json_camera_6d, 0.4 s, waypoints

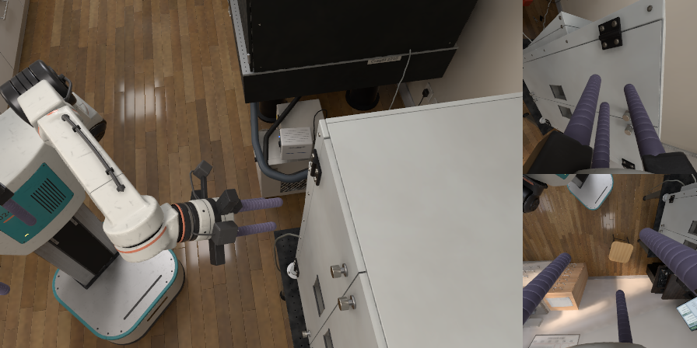R -426 125 686, 2 47 88, 59 -71 37, 116. L 15 67 785, 83 -6 56, 44 -54 -72, 43. Camera 2243, -2 -47 -88
{"right": {"position": [-0.426, 0.125, 0.686], "rotation": [-0.805, -0.515, 0.294, 0.593, -0.714, 0.372], "gripper": 0.116}, "left": {"position": [0.015, 0.067, 0.785], "rotation": [-0.346, -0.842, 0.415, 0.442, -0.536, -0.719], "gripper": 0.043}}

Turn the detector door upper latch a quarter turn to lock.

{"right": {"position": [-0.426, 0.125, 0.686], "rotation": [-0.805, -0.515, 0.294, 0.593, -0.714, 0.372], "gripper": 0.116}, "left": {"position": [0.064, 0.165, 0.754], "rotation": [-0.180, -0.943, 0.281, 0.124, -0.306, -0.944], "gripper": 0.043}}
